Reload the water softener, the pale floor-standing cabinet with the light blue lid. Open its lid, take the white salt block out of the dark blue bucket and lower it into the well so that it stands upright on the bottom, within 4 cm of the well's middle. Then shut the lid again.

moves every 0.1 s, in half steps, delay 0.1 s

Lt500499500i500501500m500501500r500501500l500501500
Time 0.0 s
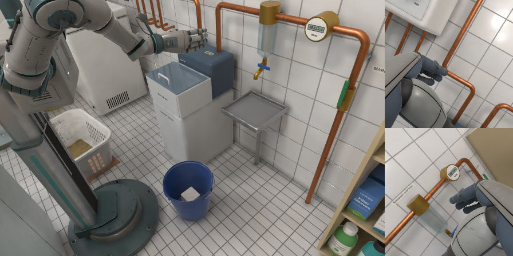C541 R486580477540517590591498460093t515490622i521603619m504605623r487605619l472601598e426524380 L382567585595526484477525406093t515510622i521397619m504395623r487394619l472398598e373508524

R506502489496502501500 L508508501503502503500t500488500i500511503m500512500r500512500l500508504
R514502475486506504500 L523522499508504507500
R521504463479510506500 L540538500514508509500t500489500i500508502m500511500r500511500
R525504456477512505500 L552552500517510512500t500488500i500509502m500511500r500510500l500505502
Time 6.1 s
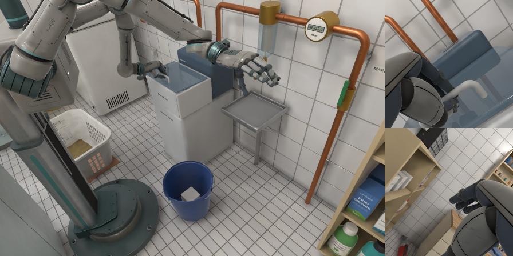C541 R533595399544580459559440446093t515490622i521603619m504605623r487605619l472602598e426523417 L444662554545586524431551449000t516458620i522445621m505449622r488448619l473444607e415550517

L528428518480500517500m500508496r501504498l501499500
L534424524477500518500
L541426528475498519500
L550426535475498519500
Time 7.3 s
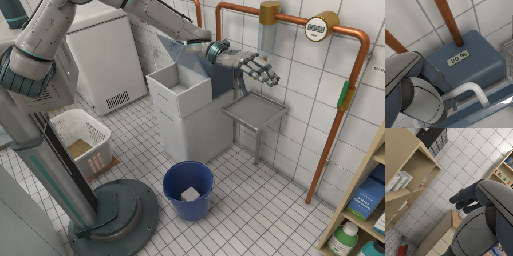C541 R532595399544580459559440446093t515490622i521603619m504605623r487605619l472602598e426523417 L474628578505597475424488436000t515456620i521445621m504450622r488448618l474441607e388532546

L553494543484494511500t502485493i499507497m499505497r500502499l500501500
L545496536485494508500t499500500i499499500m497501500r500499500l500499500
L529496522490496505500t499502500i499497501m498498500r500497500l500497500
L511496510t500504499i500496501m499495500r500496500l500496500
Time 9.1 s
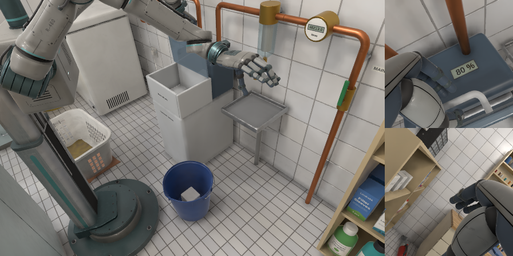C541 R533595399544580459559440446093t515490622i521603619m504605623r487605619l472602598e426523417 L484622586497593463429472436027t515475623i521433623m504433622r488433619l472431608e394544549

L492412485t500508499i500490500m500489500r500489500l500490499
L485420457500504500500t501520500i500478500m500479501r500479500l499480496
L475444429500506500500t501529500i500468497m500470501r500471501l500478495
L467476409501508498500t501526500i500473495m500473500r500471500l500479493
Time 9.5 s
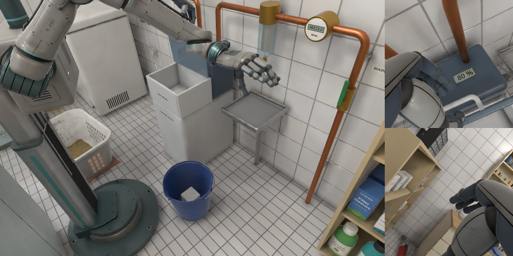C541 R533595399544580459559440446093t515490622i521603619m504605623r487605619l472602598e426523417 L482605580497593463427473437053t515486623i521418623m504419623r488418620l472417606e388531545

L466500398501508498500t500519499m500481499r500481499
L465510396500508500500l500491495
L464514398500508500500e471456467
L465516396500510500500
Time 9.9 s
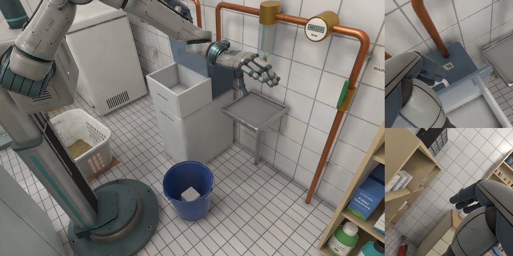C541 R533595399544580459559440446093t515490622i521603619m504605623r487605619l472602598e426523417 L474605558497593465424475440093t515509622i521397619m504395623r487395619l472400599e380518537

L467520396501514498500
L470526398501518498500
L474532399501522496500
L477538402502528494500
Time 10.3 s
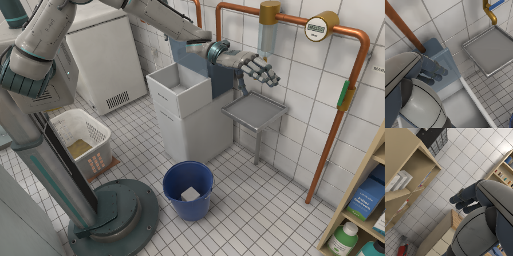C541 R532595399544580459559440446093t515490622i521603619m504605623r487605619l472602598e426523417 L467610536494594466417477449093t515510622i521397619m504395623r487394619l472399598e377512529

L478544407504532495500
L481548410504534495500
L486550415502536494500
L491552425502538492500
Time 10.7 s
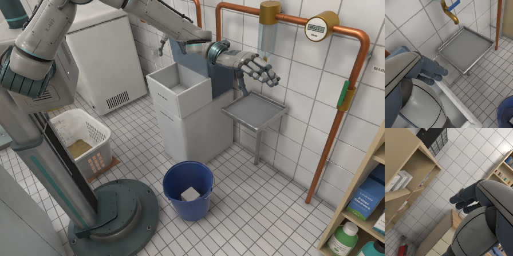C541 R532595399544580459559440446093t515490622i521603619m504605623r487605619l472602598e426523417 L463620516491595471406482470093t515510622i521397619m504395623r487394619l472399598e381513527

L494552435502536492500
L495552439504536493500
L495552444504538493500
L497552446502536492500
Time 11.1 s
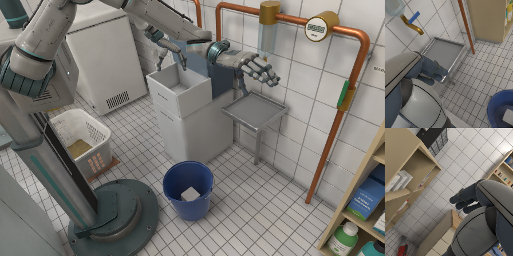C541 R533595399544580459559440446093t515490622i521603619m504605623r487605619l472602598e426523417 L461632501488597478401487498093t515510622i521397619m504395623r487394619l472399598e389519528

L498552449502536492500
L498552449504536493500
L498552449504536493500
L498552449502536492500
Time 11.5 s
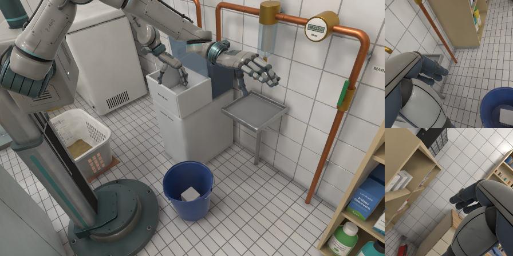C541 R533595399544580459559440446093t515490622i521603619m504605623r487605619l472602598e426523417 L461643490488598484403492525093t515510622i521397619m504395623r487394619l472399598e398528528

L498552449502536492500
L498550449502536492500
L497552446504538493500
L496552448504536493500
